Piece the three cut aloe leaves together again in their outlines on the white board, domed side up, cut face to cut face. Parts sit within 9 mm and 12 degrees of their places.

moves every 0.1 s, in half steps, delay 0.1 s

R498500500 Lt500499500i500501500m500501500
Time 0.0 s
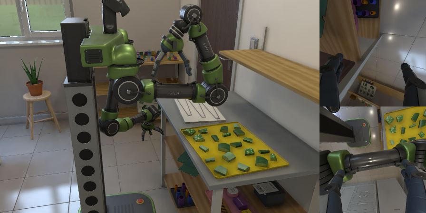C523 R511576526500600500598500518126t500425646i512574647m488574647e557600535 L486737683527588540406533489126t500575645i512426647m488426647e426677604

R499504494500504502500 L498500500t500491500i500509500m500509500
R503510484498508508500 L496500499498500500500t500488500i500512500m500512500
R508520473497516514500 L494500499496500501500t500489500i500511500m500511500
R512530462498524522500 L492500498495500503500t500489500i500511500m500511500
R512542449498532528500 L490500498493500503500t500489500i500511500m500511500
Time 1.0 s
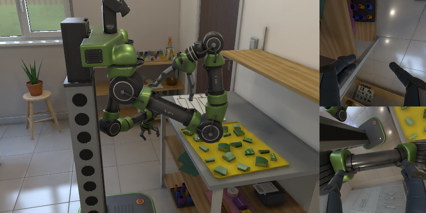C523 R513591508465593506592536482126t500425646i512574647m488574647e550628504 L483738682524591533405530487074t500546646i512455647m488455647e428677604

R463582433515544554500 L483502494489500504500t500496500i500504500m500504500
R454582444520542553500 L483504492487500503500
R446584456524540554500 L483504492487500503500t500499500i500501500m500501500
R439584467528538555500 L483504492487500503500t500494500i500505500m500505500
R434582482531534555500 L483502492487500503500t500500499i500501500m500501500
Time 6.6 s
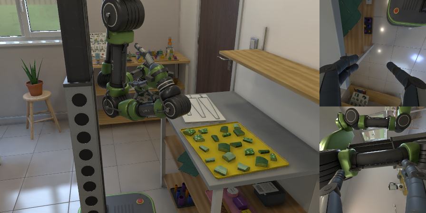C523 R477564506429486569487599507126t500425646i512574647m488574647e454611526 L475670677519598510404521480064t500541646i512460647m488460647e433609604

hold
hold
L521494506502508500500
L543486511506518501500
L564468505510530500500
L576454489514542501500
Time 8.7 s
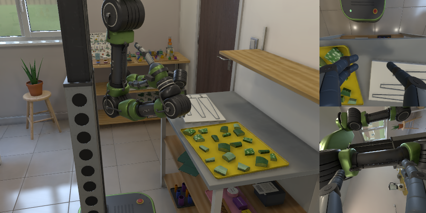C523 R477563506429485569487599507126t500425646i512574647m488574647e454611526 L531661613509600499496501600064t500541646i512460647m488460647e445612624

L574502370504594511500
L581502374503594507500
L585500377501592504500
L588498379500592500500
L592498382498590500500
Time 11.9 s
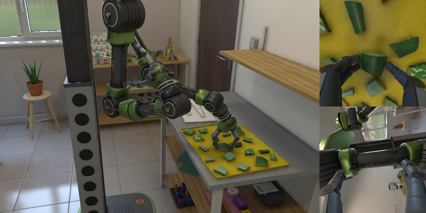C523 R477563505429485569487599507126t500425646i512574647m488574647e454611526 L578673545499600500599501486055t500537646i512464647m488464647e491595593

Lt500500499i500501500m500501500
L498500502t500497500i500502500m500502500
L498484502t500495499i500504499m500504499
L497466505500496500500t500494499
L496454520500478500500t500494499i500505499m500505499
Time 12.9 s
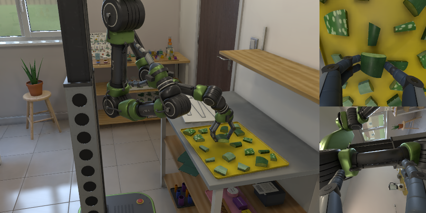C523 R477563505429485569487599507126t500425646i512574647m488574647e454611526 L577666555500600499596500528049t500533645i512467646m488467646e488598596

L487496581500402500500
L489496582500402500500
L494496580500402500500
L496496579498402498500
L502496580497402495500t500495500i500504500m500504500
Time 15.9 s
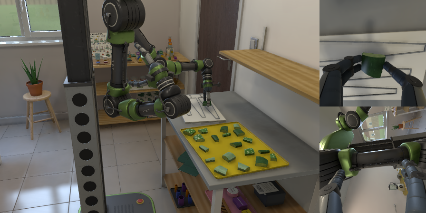C523 R477563506429485569487599507126t500425646i512574647m488574647e454611526 L575664665506600503506503400045t500531645i512469646m488469646e493597644

L487500583493402507500
L489500582495402505500
L495498583497402504500
L500498582500402502500
L503498582500402500500
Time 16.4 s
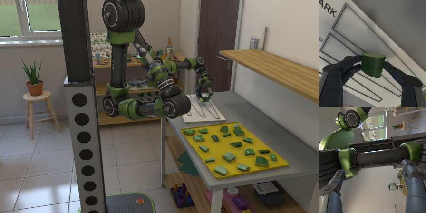C523 R477563506429486569487599507126t500425646i512574647m488574647e454611526 L573665683500600500573500431045t500531645i512469646m488469646e488599649

L506500581500404498500
L505502577500412498500
L506502569502420498500
L505504556502434500500
L505502544502448500500
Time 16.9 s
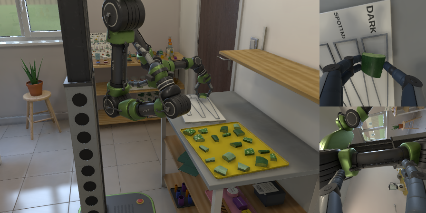C523 R477563506429486569487599507126t500425646i512574647m488574647e454611526 L574665700500600499600500493045t500531645i512469646m488469646e486598652

L504502531502462500500
L502500521502474500500
hold
hold
hold
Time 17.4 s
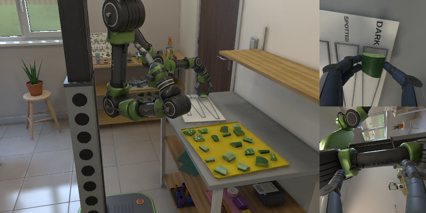C523 R477563506429486569487599507126t500425646i512574647m488574647e454611526 L575666706500600500599500517045t500531645i512469646m488469646e488597653

hold
hold
hold
L498498498
L497498495
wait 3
L504498499
L509498498
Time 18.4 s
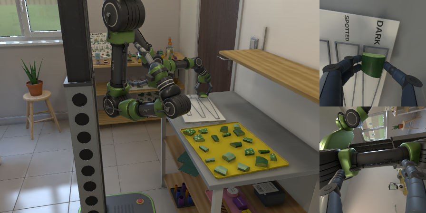C523 R477563506429486569487599507126t500425646i512574647m488574647e454611526 L575666706500600500599500517045t500531645i512469646m488469646e488597653

L508508500
L504518503
L499526506
L497524505
L497520504
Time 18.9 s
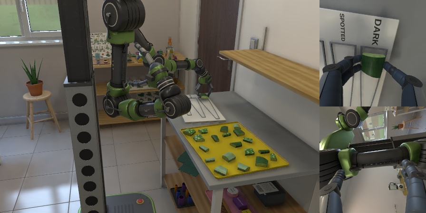C523 R477563506429486569487599507126t500425646i512574647m488574647e454611526 L576669706500600500599500516045t500531645i512469646m488469646e490596654

L498512502i500503500m500503500
L498506500t500499500i500501500m500501500
Lt500501500i500499500m500499500
Lt500503500i500498500m500498500
L498500500t500504500i500496500m500496500
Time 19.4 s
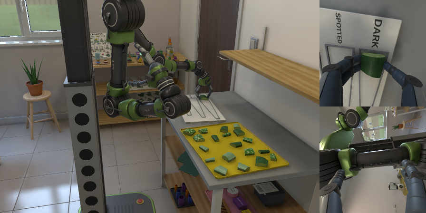C523 R477563506429486569487599507126t500425646i512574647m488574647e454611526 L576672707500600500599500517046t500532645i512468646m488468646e491595655

L498482500t500504500i500495500m500495500
L497464493t500508500i500491500m500491500
L499448467500504500500t500506500i500494500m500494500
L500446433500510500500t500499500i500500501m500500501
L500458392500518500500t500493499i500506500m500506500
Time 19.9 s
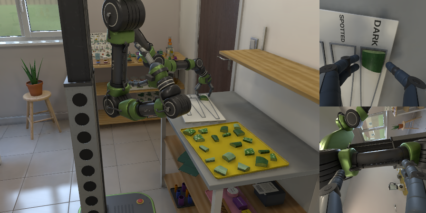C523 R477563506429486569487599507126t500425646i512574647m488574647e454611526 L576667705500600500599500516062t500540645i512460646m488461646e489596653

L502476362500522500500t500497500i500503500m500503500
L501490345500524500500t500498500i500502500m500502500
L502496341498524500500t500501500i500501500m500501500
L500498341498524500500
L500500341498524500500t500501500
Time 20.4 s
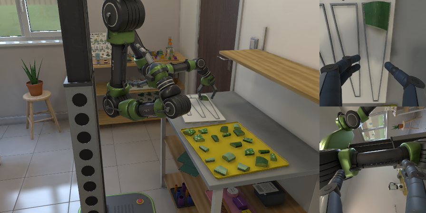C523 R477563506429485569487599507126t500425646i512574647m488574647e454611526 L577662677500600501600500500054t500536645i512464646m488464646e481604640

L500500341498526500500
L502498341498526500500
L502498341500526500500
L502498341500524500500
L500500341500524500500
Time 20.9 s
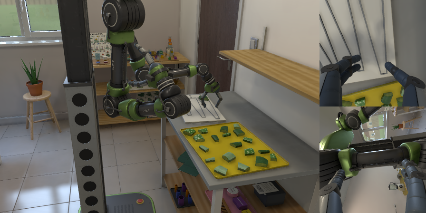C523 R477563506429485569487599507126t500425646i512574647m488574647e454611526 L578662641500600500598500481054t500536645i512465646m488465646e475608629

L500498341498524500500
L500498341498526500500
L502498341498526500500
L502498341498524500500
L502498341498524500500
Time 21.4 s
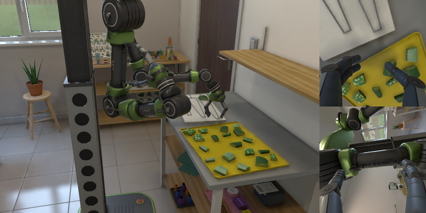C523 R477563506429485569487599507126t500425646i512574647m488574647e454611526 L578662606500600501593500463054t500536645i512465646m488465646e476607620

L500500341498524502500
L500498341498526500500
L502498343498526500500
L502498343498526500500
L500498343498524500500
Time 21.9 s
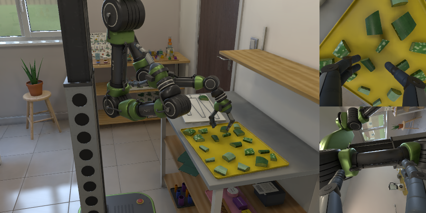C523 R477563505429485569487599507126t500425646i512574647m488574647e454611526 L579662571500600500584500446054t500536645i512465646m488465646e483604610

L499498345498524500500
L499504355498522500500
L500512369498520500500
L499518394498516500500
L499520416498514500500
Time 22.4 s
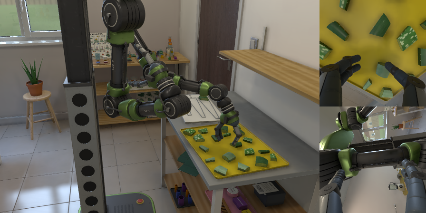C523 R477563505429485569487599507126t500425646i512574647m488574647e454611526 L580663537500600500573500432054t500536645i512465646m488465646e494594594

L498516442500510500500
L497512463
L498504481498504498500
L499500494498502498500
hold
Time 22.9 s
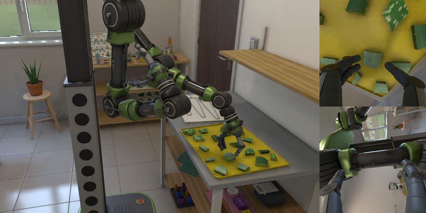C523 R477563505429485569487599507126t500425646i512574647m488574647e454611526 L580667524500600500568501427054t500536645i512465646m488465646e501584584

hold
hold
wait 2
L497498504
L497498505
hold
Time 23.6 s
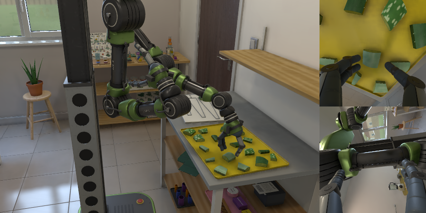C523 R477563505429485569487599507126t500425646i512574647m488574647e454611526 L580667524500600500568500426054t500536645i512465646m488465646e501584584

hold
hold
L495504503
L491512502500498500500
L491522502
L494528501t500496500i500504500m500504500
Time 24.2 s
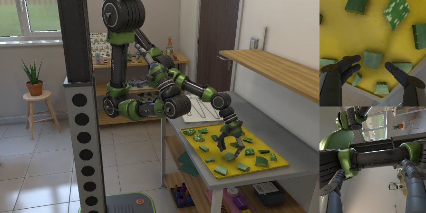C523 R477563505429485569487599507126t500425646i512574647m488574647e454611526 L580668524500600500568500427054t500536645i512465646m488465646e501585585

L498528502i500505500m500505500
L498526502t500496500
L498518502t500496500i500505500m500505500
L498512502t500496500i500505500m500505500
Lt500499500i500505500m500505500
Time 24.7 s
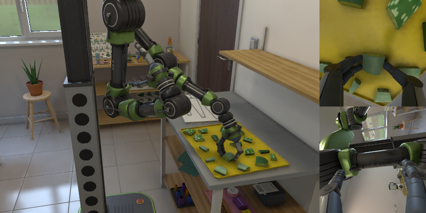C523 R477563505429485569487599507126t500425646i512574647m488574647e454611526 L579674524500600500568500427044t500532645i512470646m488470646e504581582

L498498502t500499500i500501500m500501500
L495482503t500495499i500503499m500503499
L497464505
L493444525500496500500t500494499i500504499m500503499
L485432552500492500500m500504499
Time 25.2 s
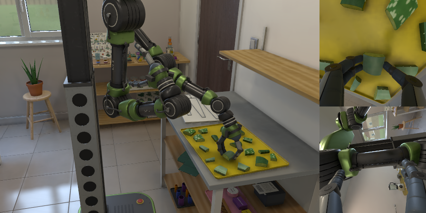C523 R477564505429485569487599507126t500425646i512574647m488574647e454611526 L579671525500600500568500427042t500530645i512472646m488472646e502583583

L475444593500486500500
L466464626500480500500
L462484647500476500500
L460494655500474500500
L461498657500474500500
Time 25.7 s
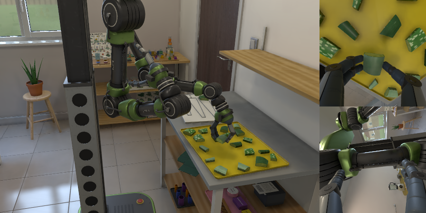C523 R477563506429485569487599507126t500425646i512574647m488574647e454611526 L574662548501600499577499436040t500529645i512472646m488472646e486600600

L461500657502476500500
L459500657502476502500
L459500657502476502500
L462500656502474500500
L462500656502474500500
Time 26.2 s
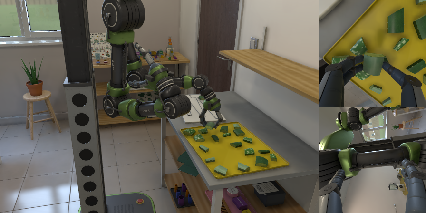C523 R477563505429485569487599507126t500425646i512574647m488574647e454611526 L565662582500600499588500452039t500529645i512473646m488473646e469609616

L462500656502474500500
L460500655500476500500
L460500655500476500500
L460500655502476500500
L462500656502474500500
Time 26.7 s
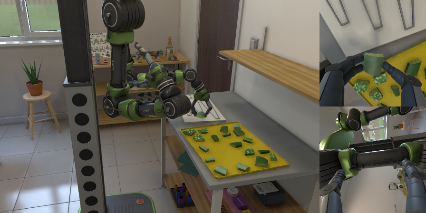C523 R477563506429485569487599507126t500425646i512574647m488574647e454611526 L557662617500600499595500470039t500529645i512473646m488473646e455612623

L462500656502474500500
L462500656502474500500
L462500656502476500500
L460500655502476500500
L462500656502476500500
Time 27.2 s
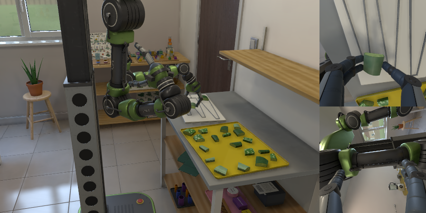C523 R477563506429485569487599507126t500425646i512574647m488574647e454611526 L549662651500600499599500489039t500529645i512473646m488473646e450612624

L462498656502474500500
L462498654502474500500
L464504644502476500500
L467510630502480500500
L472514608502484500500
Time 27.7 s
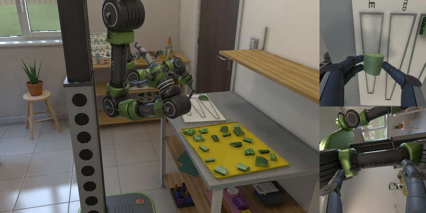C523 R477563506429485569487599507126t500425646i512574647m488574647e454611526 L541663684500600499600500508039t500529645i512473646m488473646e454612629

L478514587502486500500
L483512562502490500500
L490510541502492500500
L494506521
hold
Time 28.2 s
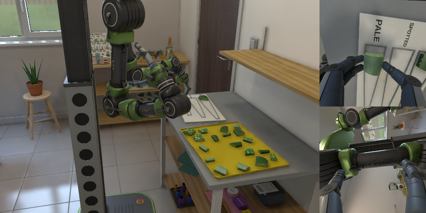C523 R477563506429486569487599507126t500425646i512574647m488574647e454611526 L537666700500600500599500517039t500529645i512473646m488473646e459611636

hold
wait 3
L498498498
L499498496
hold
hold
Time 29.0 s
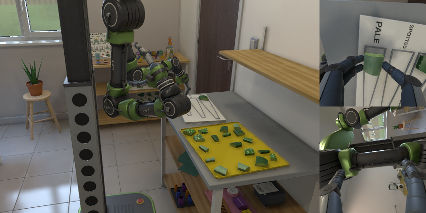C523 R477563506429486569487599507126t500425646i512574647m488574647e454611526 L537666701500600500599500517039t500529645i512473646m488473646e459611636

hold
L502498500
L504500501
L504510501
L502520502
L499526504
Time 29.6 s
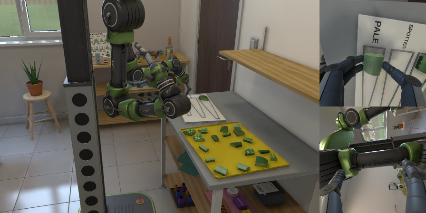C523 R477563506429486569487599507126t500425646i512574647m488574647e454611526 L537667701500600500599500517039t500529645i512473646m488473646e459610636

L499526506
L497520504
L498512502m500503500
L498506502t500499500i500501500m500501500
Lt500501500i500499500m500499500
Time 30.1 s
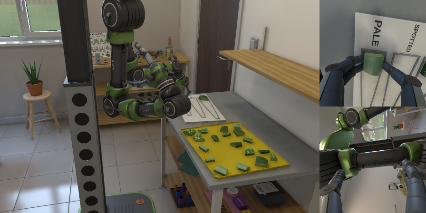C523 R477563506429486569487599507126t500425646i512574647m488574647e454611526 L537672702500600500599500517038t500529645i512473646m488473646e460610637

Lt500502500i500497500m500497500
L498500500t500503500i500496500m500496500
L498484500t500504500i500494500m500494500
L499466496500504500500t500505500i500493501m500493501
L506448473500516498500
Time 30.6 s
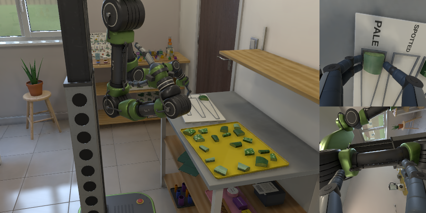C523 R477563506429485569487599507126t500425646i512574647m488574647e454611526 L537671702500600500599500517047t500533645i512469646m488469646e460610637

L514446444500530500500t500500501i500499501m500499501
L522460413500544500500i500501500m500501500
L527478399500552500500t500499500
L526496403498550500500
L521506419498542500500
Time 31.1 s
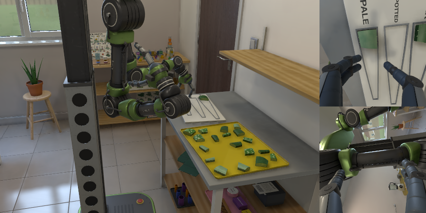C523 R477563506429485569487599507126t500425646i512574647m488574647e454611526 L542662687500600501599500489050t500534645i512466646m488467646e458611634

L514508442498530500500
L508506463498520500500
L504502480
L500502492500506500500
L498500498500502500500
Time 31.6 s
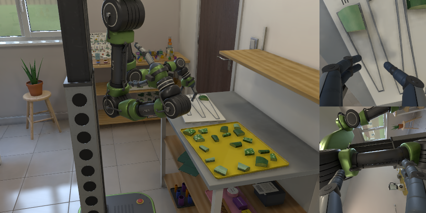C523 R477563506429486569487599507126t500425646i512574647m488574647e454611526 L544664676500600500596500471050t500534645i512467646m488467646e458611631

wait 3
R498498500
R498490500e500490500 L498488500e500490500
R498474500e500474500 L498472500e500472500
R498456500e500458500 L498454500e500458500
R496444499e502450498 L498442500e500450500
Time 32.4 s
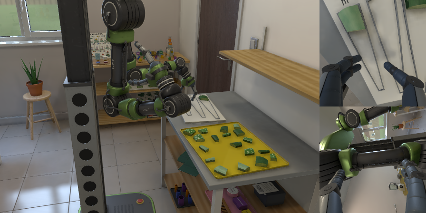C523 R477562506429485569487599507126t500425646i512574647m488574647e454609526 L544662676500600500596500471050t500534645i512467646m488467646e458610631

R496440499e502450498 L498438500e500448500
R496444499e500450498 L498444500e500448500
R498458500e498450502 L500458500e500450500
Re498466502 Le500466500
hold
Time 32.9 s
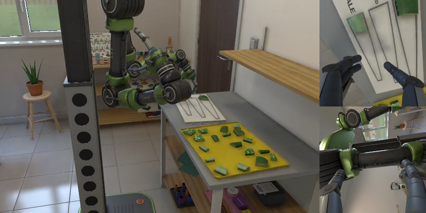C523 R477550506429486569487599507126t500425646i512574647m488574647e454598526 L544650676500600500596500471050t500534645i512467646m488467646e458599632

hold
hold
B500500499
B501499493
B502498482
L498498498 B503496469
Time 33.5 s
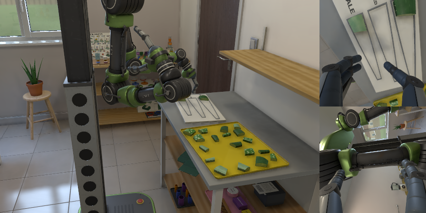C523 R477549506430486570487599507126t500425646i512574647m488574647e454596526 L545649676500600500595500470050t500534645i512467646m488467646e458597631

B504494457
B505493447
B505492439
B506491432
B506491427
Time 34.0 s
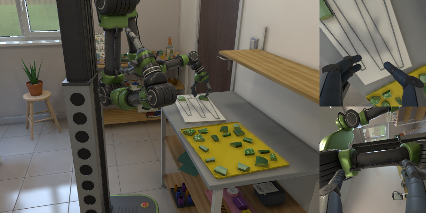C523 R469549497443485581488599509126t500425646i512574647m488574647e450596521 L566649652500600500589500454050t500534645i512467646m488467646e472597624

B507491424
B507490424
B507490426
B506491430
B505492435
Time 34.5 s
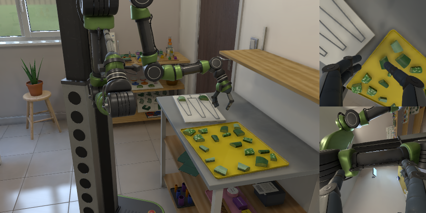C523 R452549486468486594491599512126t500425646i512574647m488574647e441596514 L589649608500600500572500431050t500534645i512467646m488467646e491597607

B505493443
B504494452
B504495463
B502497475
B501499487
